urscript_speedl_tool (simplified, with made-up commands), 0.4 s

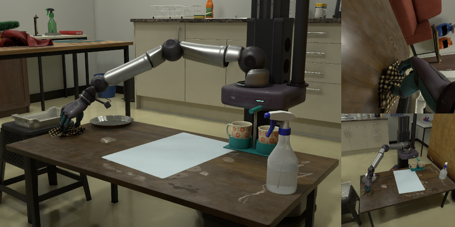R -440 467 1747, -37 89 26, -59 0 -81, 37, tips 15 14 124, 24 68 126, 6 64 125, -10 41 66, -21 39 60. Base. Camera 916, 0 22 97, 100 0 0

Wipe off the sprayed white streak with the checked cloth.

speedl(in_tool([0.000, 0.000, 0.000, 0.00, 0.00, 0.00]), a=5)
rq_move(181)
set_thumb([0.000, 0.000, 0.000])
set_index([0.000, -0.021, 0.000])
set_middle([0.001, -0.016, 0.000])
set_ring([0.000, 0.000, 0.000])
set_little([0.000, 0.000, 0.000])
set_base([0.000, 0.000, 0.000])
